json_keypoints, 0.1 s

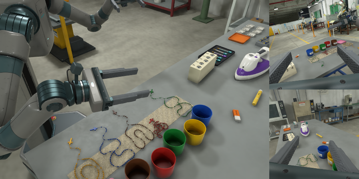R 499 -553 264, 95 26 -14, 22 -94 -27, 84. L 560 58 304, 17 -98 -7, -98 -17 -7, 128. Camera 407 -1071 660, 11 77 -63, 99 -15 -1
{"right": {"points": [384.4, -585.1, 280.4, 487.6, -504.9, 278.1, 510.5, -602.1, 250.1]}, "left": {"points": [539.3, 175.9, 312.6, 486.9, 45.7, 298.8, 632.5, 70.2, 309.1]}}

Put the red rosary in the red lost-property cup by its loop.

{"right": {"points": [403.9, -572.8, 267.5, 515.7, -507.4, 249.3, 520.1, -606.0, 217.6]}, "left": {"points": [539.4, 176.0, 312.4, 487.0, 45.8, 298.7, 632.6, 70.3, 309.1]}}
